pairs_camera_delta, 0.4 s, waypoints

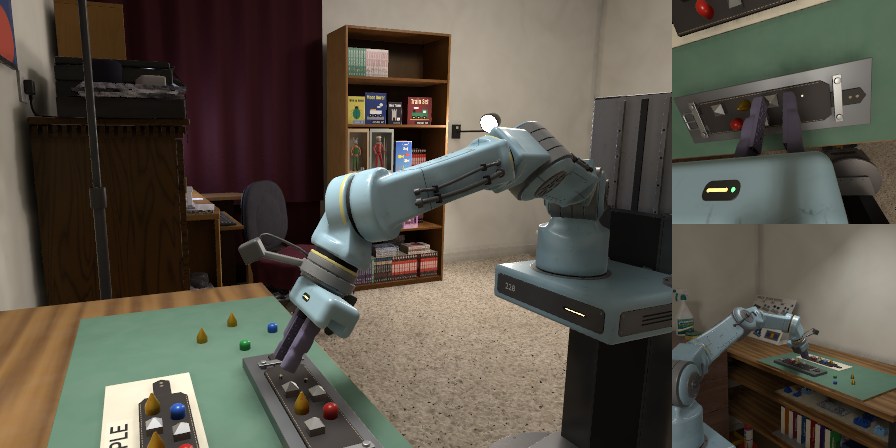R -59 148 583, -48 87 -6, -38 -15 92, 20. Base. Camera 1095, 0 -99 -17

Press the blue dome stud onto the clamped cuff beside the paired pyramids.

position x=-26 y=-38 z=+146 rotation rx=+2.3 ry=+1.3 rz=-5.0 grip=+4 | base forward=+0 left=+0 turn_left=+0.0
